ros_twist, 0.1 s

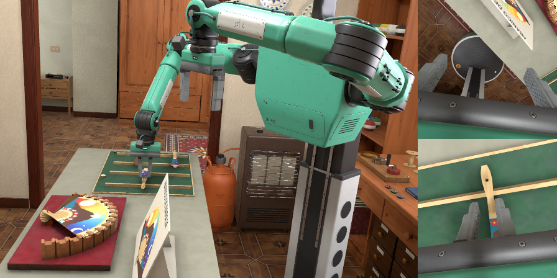R 302 -519 65, -1 0 -100, 79 -61 -1, 23. L 498 -8 460, 0 0 -100, 0 -100 0, 110. Base. Camera 1213 805 672, -65 -70 -27, -74 66 7

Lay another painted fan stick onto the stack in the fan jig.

right_twist: {linear: {x: 0.000, y: 0.008, z: -0.061}, angular: {x: 0.00, y: 0.00, z: 0.00}}
right_gripper: {position: 0.023}
left_twist: {linear: {x: 0.000, y: 0.000, z: 0.000}, angular: {x: 0.00, y: 0.00, z: 0.00}}
left_gripper: {position: 0.110}
cmd_vel: {linear: {x: 0.000, y: 0.000}, angular: {z: 0.00}}
